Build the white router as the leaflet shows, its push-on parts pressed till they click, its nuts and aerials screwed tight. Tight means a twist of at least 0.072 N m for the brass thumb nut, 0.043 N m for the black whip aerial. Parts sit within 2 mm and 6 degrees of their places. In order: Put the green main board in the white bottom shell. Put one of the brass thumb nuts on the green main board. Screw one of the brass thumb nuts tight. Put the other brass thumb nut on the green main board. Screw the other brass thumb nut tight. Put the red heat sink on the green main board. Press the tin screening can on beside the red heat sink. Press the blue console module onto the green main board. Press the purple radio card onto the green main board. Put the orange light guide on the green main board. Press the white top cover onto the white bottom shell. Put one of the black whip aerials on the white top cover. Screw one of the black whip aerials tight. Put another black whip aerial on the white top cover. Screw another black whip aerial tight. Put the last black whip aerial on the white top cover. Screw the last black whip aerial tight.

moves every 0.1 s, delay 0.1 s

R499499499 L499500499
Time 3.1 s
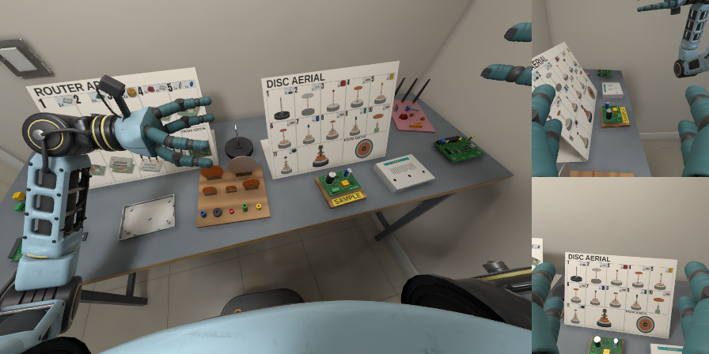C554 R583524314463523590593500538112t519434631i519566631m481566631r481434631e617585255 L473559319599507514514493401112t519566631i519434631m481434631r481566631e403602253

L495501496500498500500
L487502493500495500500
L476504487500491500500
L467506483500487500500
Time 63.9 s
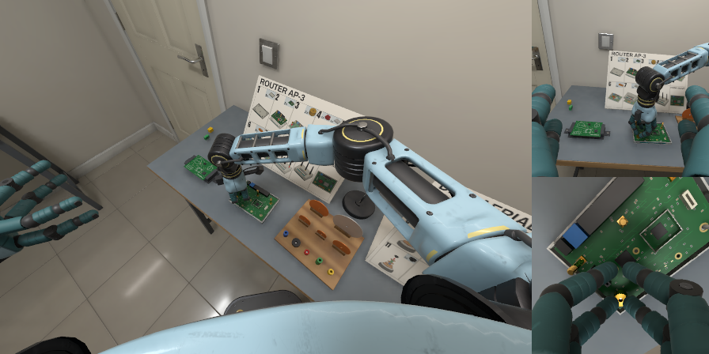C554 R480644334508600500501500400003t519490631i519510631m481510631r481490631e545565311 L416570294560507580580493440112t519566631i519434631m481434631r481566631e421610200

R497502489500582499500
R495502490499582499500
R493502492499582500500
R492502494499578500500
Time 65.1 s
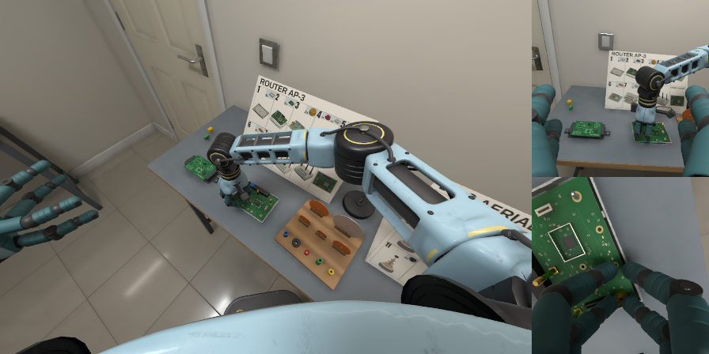C554 R479643331506600494429500430003t519490631i519510631m481509631r481490631e545566311 L416570293560507580580493440112t519566631i519434631m481434631r481566631e421610200

R505499511500419499500
R503499511500419499500
R500499511500419500500
R498499510500420500500
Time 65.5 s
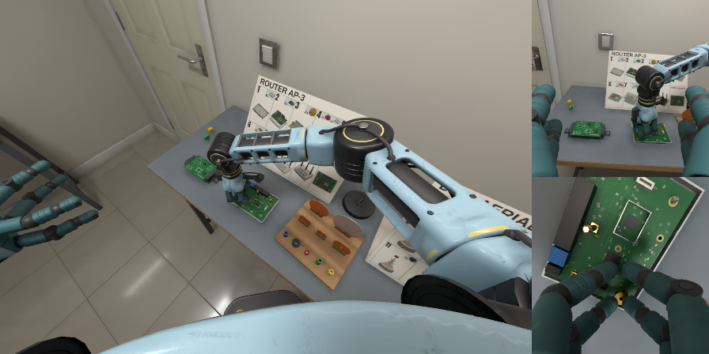C554 R480643334508600500507500400003t519490631i519510631m481509631r481490631e545564311 L416570293560507580580493440112t519566631i519434631m481434631r481566631e421610200

R495499509500420500500
R493499508501420500500
R491499506501419500500
R490500504500419501500
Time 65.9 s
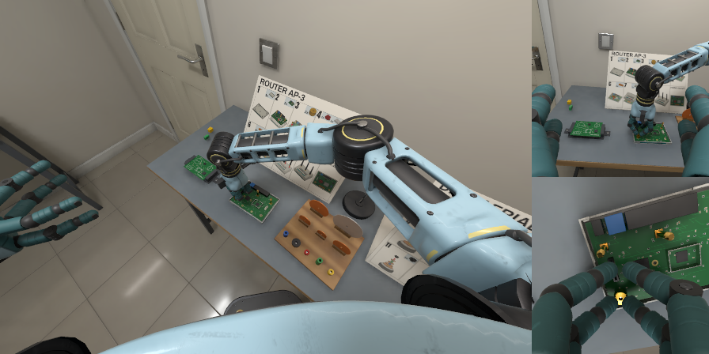C554 R478643337506600506580499440003t519490631i519510631m481509631r481490631e544563311 L416570293560507580580493440112t519566631i519434631m481434631r481566631e421610200

R490500501500419501500
R490500499500420501500
R490500496500420501500
R491499494500420500500
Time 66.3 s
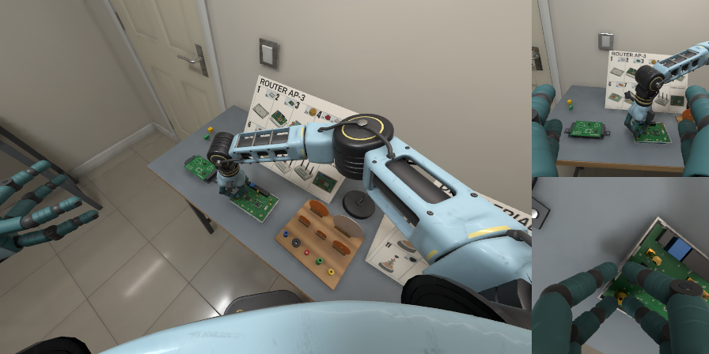C554 R474643338498600508598500521003t519490631i519510631m481509631r481490631e544563311 L416570293560507580580493440112t519566631i519434631m481434631r481566631e421610200

R492499492500420501500
R494499491500419501500
R496500489500419501500
R498500488500419501500
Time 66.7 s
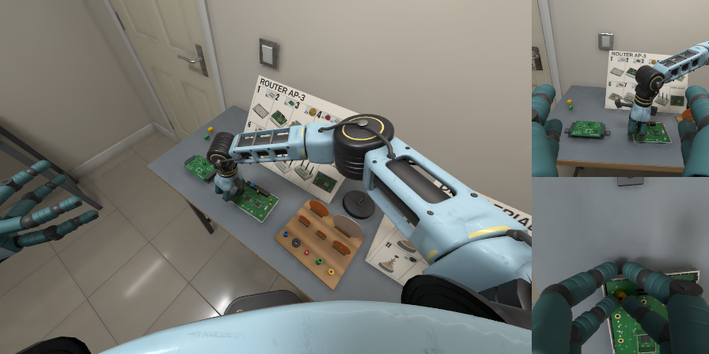C554 R472643336493600504548500588003t519490631i519510631m481509631r481490631e545564311 L416570293560507580580493440112t519566631i519434631m481434631r481566631e421610200

R500499488500420501500
R503499488500420501500
R505500489500420500500
R507502489500423500500
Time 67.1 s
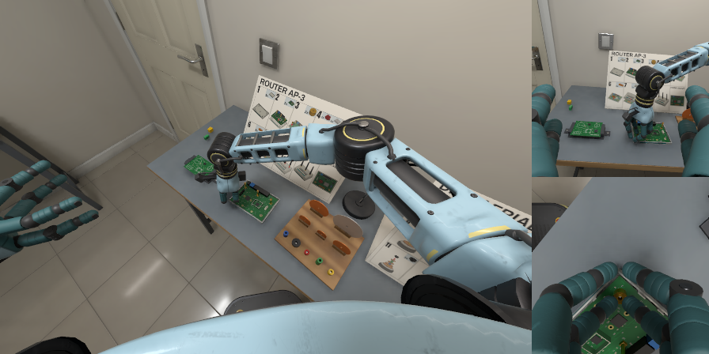C554 R471643332492600497465500594003t519490631i519510631m481509631r481490631e545564311 L416570293560507580580493440112t519566631i519434631m481434631r481566631e421610200

R506504492500443500500
R504504495
R503504498
R502503499500495500500m500501500r500501500
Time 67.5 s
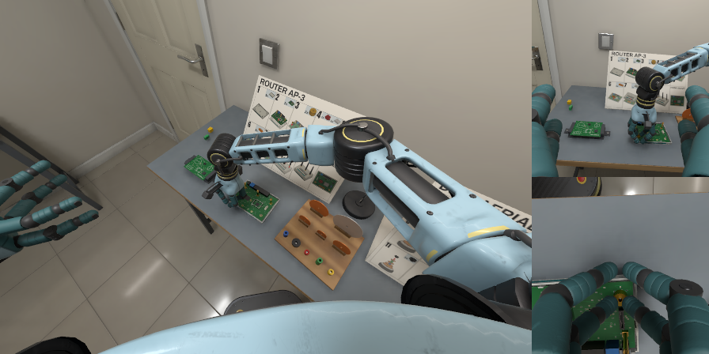C554 R473644330495600493419500558003t519490631i519510631m481509631r481490631e545565311 L416570293560507580580493440112t519566631i519434631m481434631r481566631e421610200

hold
hold
R501502499
hold
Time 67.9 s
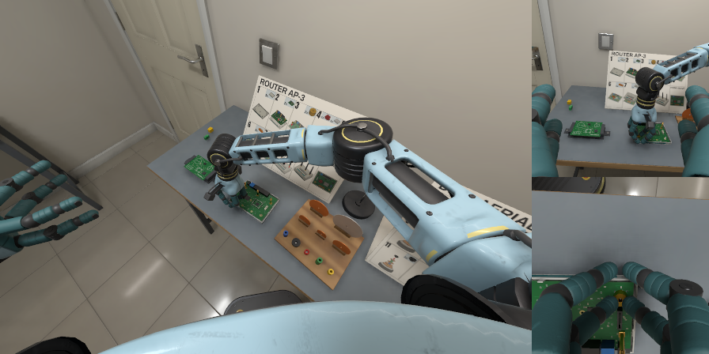C554 R473644330495600494417500556003t519490631i519510631m481509631r481490631e544565311 L416570294560507580580493440112t519566631i519434631m481434631r481566631e421610200

R501502500499504500500m500501501
R499502502499524500500
R496502504500548500500
R495502507500567500500
R496502509500576501500r500501500
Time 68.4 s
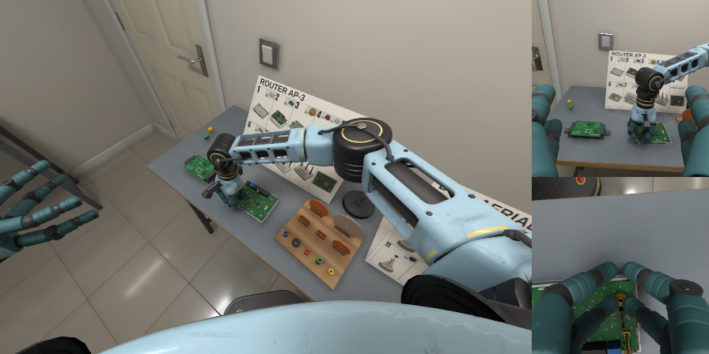C554 R472644331494600495435500576003t519490631i519510631m481510631r481490631e544565311 L416570294560507580580493440112t519566631i519434631m481434631r481566631e421610200

R498502511500580501500e499496501
R500502512500581501500e498496501
R503502512500582501500e498497501
R505502511501582501500
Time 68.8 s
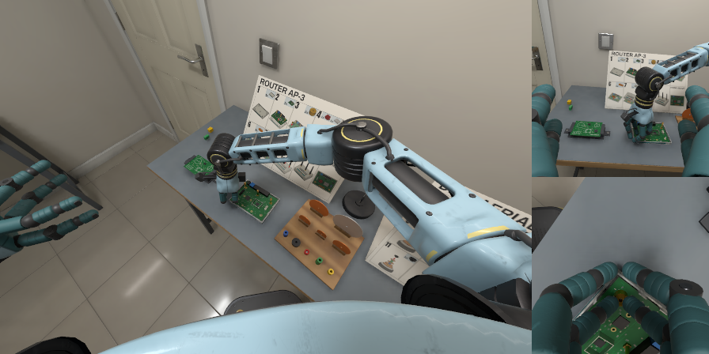C554 R471644335492600501512500599003t519490631i519510631m481510631r481491631e544563312 L416569294560507580580493440112t519566631i519434631m481434631r481566631e421610200

R508502510501582500500
R510502508501582500500
R511502506501582500500
R512502504501582500500r500500499
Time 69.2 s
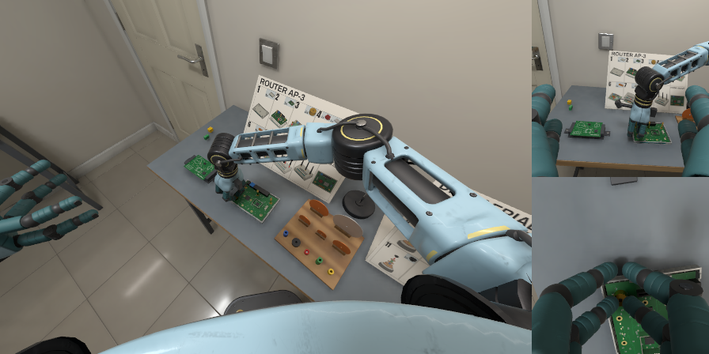C554 R473644338496600506583500555003t519490631i519510631m481510631r481491631e544563312 L416569294560507580580493440112t519566631i519434631m481434631r481566631e421610200

R513502501501582500500
R514502499501582500500
R513502496501582500500
R512502494501582500500
